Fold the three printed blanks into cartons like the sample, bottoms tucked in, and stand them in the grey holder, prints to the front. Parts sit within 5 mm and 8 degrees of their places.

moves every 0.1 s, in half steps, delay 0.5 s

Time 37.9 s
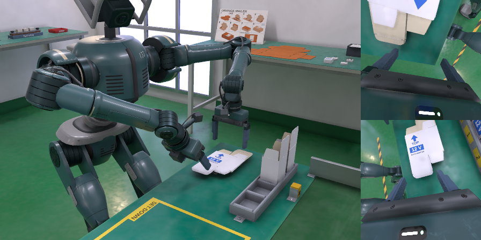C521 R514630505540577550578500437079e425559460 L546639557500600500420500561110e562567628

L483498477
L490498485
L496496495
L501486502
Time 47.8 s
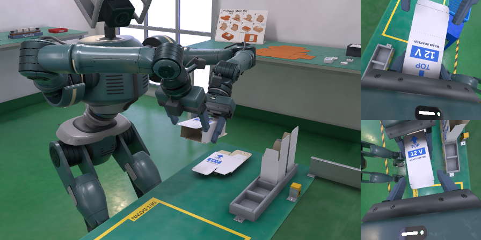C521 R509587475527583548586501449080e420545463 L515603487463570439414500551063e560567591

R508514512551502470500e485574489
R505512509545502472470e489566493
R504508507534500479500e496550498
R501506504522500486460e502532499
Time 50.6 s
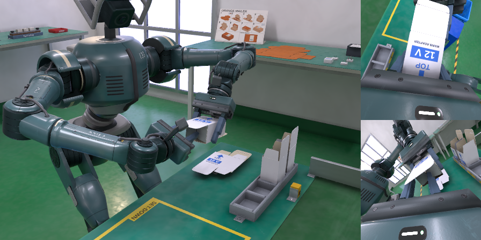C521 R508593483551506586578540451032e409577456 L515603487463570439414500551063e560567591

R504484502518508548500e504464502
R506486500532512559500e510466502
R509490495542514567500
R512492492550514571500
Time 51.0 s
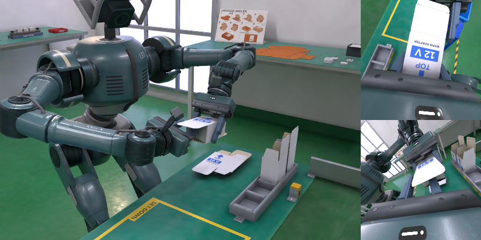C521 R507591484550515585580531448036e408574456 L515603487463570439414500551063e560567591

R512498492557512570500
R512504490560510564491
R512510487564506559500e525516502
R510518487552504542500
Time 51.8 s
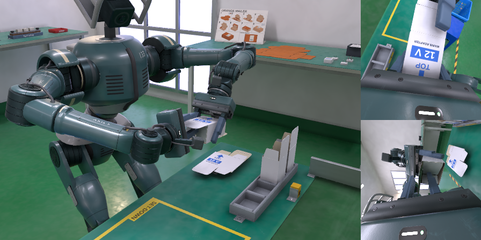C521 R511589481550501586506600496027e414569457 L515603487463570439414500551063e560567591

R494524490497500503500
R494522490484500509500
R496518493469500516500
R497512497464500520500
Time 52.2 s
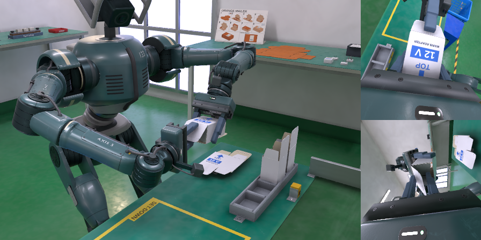C521 R511594479550489586505599509027e417575457 L515603487463570439414500551063e560567591

R500508500467500520500
R501506502476500515500
R501502502
hold
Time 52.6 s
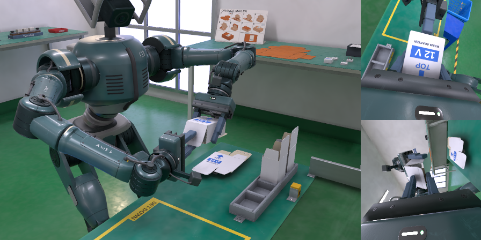C521 R510598477551502586499600498027e416573457 L515603487463570439414500551063e560567591

hold
hold
hold
hold
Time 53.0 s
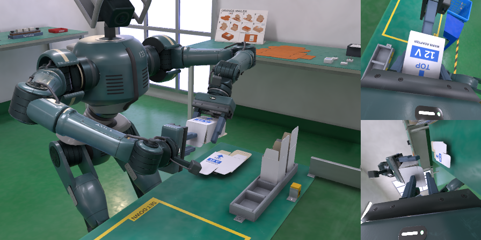C521 R510600478549522584488597481027e416566457 L515603487463570439414500551063e560567591

hold
R503502503502500496500
R507502508505500493500
R506498510510500494500
R506494510512500492500e506508500
R505496509513500491500
R504496507516500491500
R504498507521500487500
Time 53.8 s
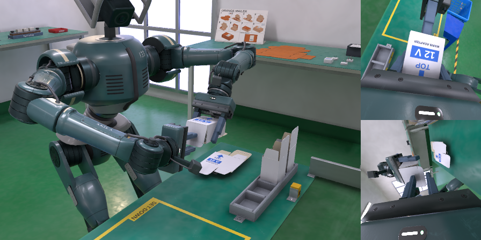C521 R511600478550521584490598482027e416568457 L515603487463570439414500551063e560567591

R505498506525500484500
R504498505530498482500
R503496503530498482500
R500494500522500486500
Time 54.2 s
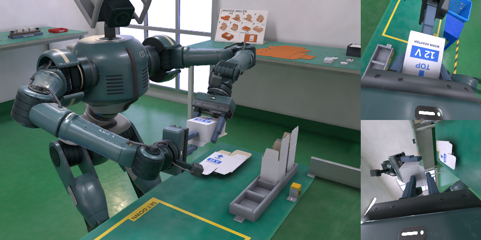C521 R512599480551510586496599491027e417571457 L515603487463570438414500551063e560567592

R497490497
R496490495498500501500
R496490495491500505500
R497492497491500505500
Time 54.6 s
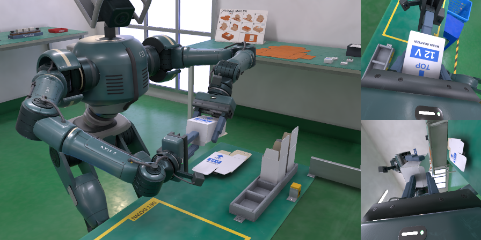C521 R512599480550488586507599510027e419581457 L516603487463570438414500551063e560567592

R499492498495500504500
R500492500495500504500
R501490502495500504500
R501496502493500504500
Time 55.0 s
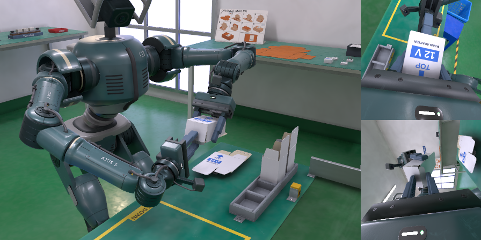C521 R511598479550482585510598515027e418581457 L515602487463569438414500551063e560567592

R501500502491500505500
R501500504493500504500
R502502506495500504500
R504506507488498508500
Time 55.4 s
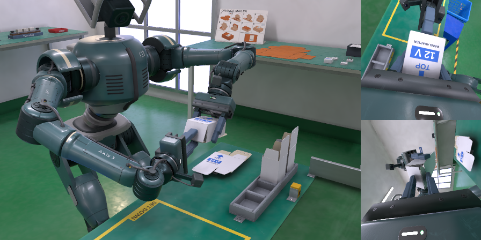C521 R511596479550487585508599511027e417578457 L515603487463570439414500551063e560567592

R504510507478500514500e503464500
R502512506475500514500
R501512502479500513500
R503516503
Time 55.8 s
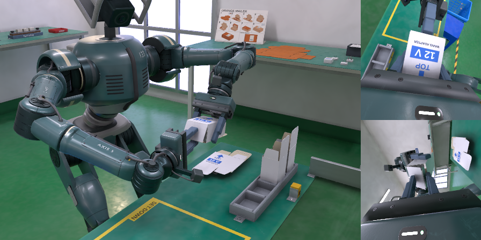C521 R511596479551493586505600506027e416576457 L515603487463570438414500551063e560567592

R504516505498500501500
R504514507503500497500
R503510510
R502508509502498499500
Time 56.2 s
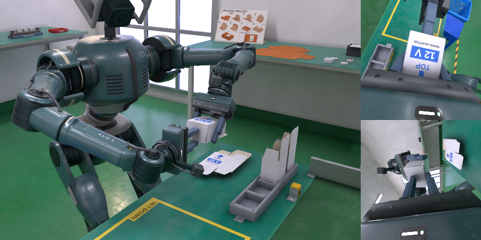C521 R512597480551509586496600491027e416569457 L515603487463570439414500551063e560567592

hold
R500506500495500504500
R493504492492500507500
R490502485487500509500
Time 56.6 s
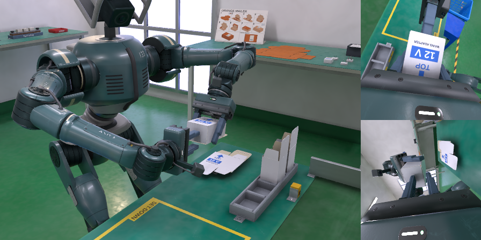C521 R512599480551510585496599490027e417571457 L516604487464571439414500551063e560567592

R489500481482500510500
R493498485488500508500
hold
R500500500
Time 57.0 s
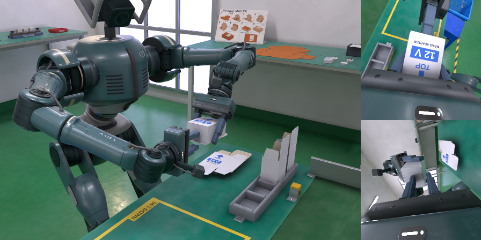C521 R512600480551512585495599489027e417570457 L516604487464571439414500551063e560567591

hold
hold
hold
hold
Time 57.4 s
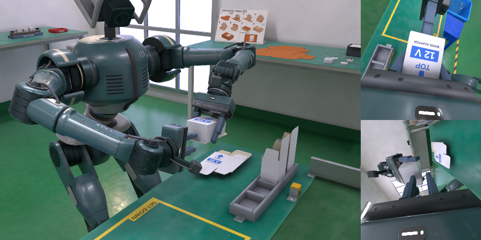C521 R510600477550522584490598481027e416567457 L515603487463570439414500551063e560567591

R494498490500500500540 L506502500501506492500
R486494478497500500540 L511506501504512480500
R474492464493496495540 L518512500507522468500
R468492459488492492539 L526516499509528455500
R470498471479486484500e496488501 L531516500510532450500
R474502491471480478500 L533514501511532448500
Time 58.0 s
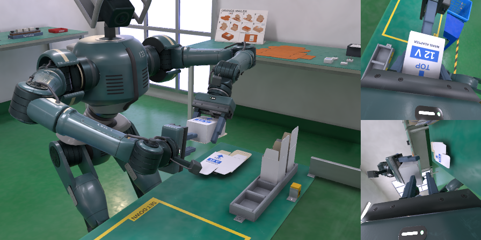C521 R510600477550522584490598481027e415567457 L515603487464570439414501552063e560567591

R478506505465476475500 L535514501511532448500
R481510508465476475500 L534514500511532448500
R482510510464476473500 L533512498511532448500
R484510509462476474500 L534512497511532448500
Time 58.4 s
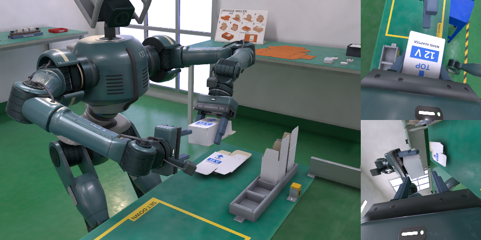C521 R505598470548525584495596474063e414565457 L520606487474582448427519566063e557562586

R484508509462478474500 L536512499510532450500
R484510509464478473500e483480502 L536510499510532450500
R482510507464476473500 L534508497511530448500
R484510506464476476500 L533508495511530448500e477474480
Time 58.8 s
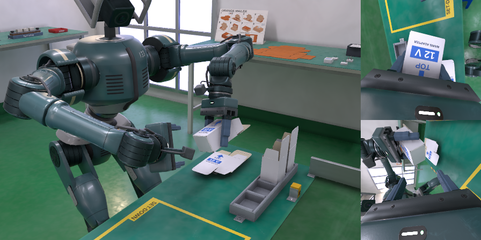C521 R500600471539539583518585451080e412563457 L527609487497591459456536583063e553556580

R487508506465476475500 L533508495511532448500
R485508507464476473500 L533506495510532450500
R485508507464478473500 L532506494510532450500
R487508506465478475500 L532506494511532448500
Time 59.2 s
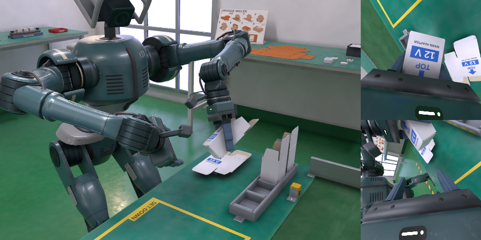C521 R497602472535554576543563436080e408559457 L535611486522590463492539592063e549552575

R487508506466478476500 L530504492511530448500
R488506505468480478500 L529504494511530451500
R491504502476486484500e480490504 L522502495508524464500
R494502502485490489500 L516502497505516475500
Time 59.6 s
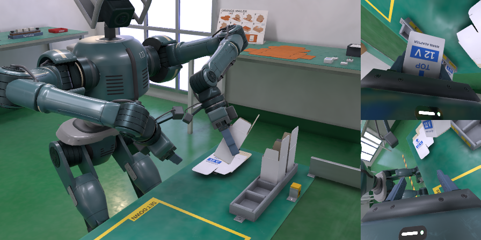C521 R493604474534567566565533432080e402557458 L542613485547580462528528592063e545548572

hold
L502500499500502497500
hold
hold
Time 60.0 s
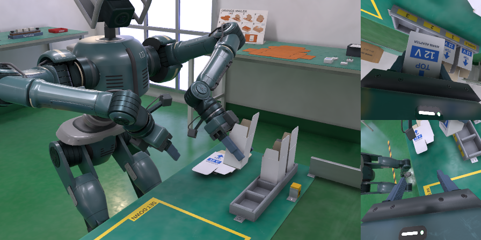C521 R491605475538576554578505438080e396556458 L548614484563563455554506584063e543546569

hold
hold
hold
L509506495
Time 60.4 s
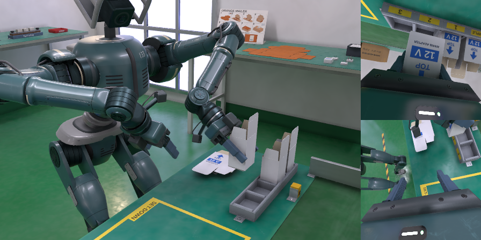C521 R490605475539577551580499440080e395556459 L549615483566558452559500581063e542546569

L520514486
L531524478
L542530472
L545532469
L543532471
L533532480
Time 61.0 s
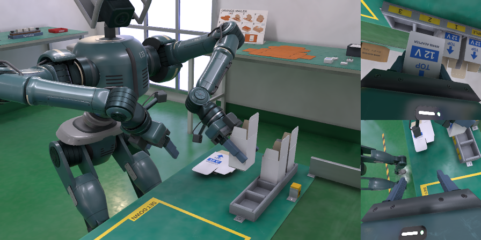C521 R490605475539576552580500440080e395556459 L551615483566558452559500581063e543547568

L518534490
L507536496
L503538500
L501534502
